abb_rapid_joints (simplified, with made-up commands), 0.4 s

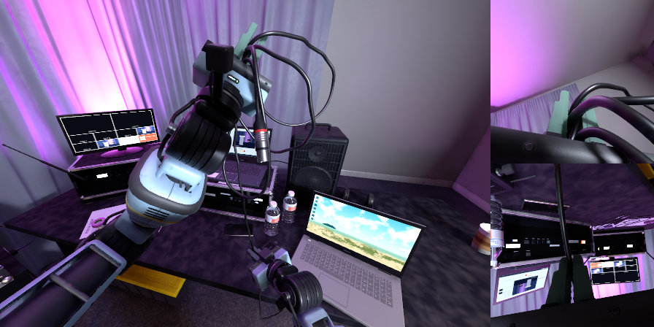R joints 29 -8 -29 97 -161 50 154, 521 96 184, 64 66 -40, -75 65 -12, 5. L joints 80 19 -36 122 -21 -47 12, 488 93 759, 66 -25 71, 22 -84 -50, 11. Torso joints 491. Head 14 26. Camera 137 23 697, 87 22 -44, 25 -97 0
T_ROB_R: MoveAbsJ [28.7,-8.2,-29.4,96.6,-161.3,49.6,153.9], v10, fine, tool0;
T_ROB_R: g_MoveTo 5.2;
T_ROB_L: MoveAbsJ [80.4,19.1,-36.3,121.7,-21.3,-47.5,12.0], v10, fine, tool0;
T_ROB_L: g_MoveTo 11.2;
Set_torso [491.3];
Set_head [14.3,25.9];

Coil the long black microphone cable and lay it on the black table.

T_ROB_R: MoveAbsJ [30.8,-3.9,-31.5,98.6,-158.1,50.7,149.2], v50, fine, tool0;
T_ROB_R: g_MoveTo 0.3;
T_ROB_L: MoveAbsJ [80.1,20.3,-36.1,122.4,-19.5,-46.4,12.4], v20, fine, tool0;
T_ROB_L: g_MoveTo 0.1;
Set_head [14.4,26.0];
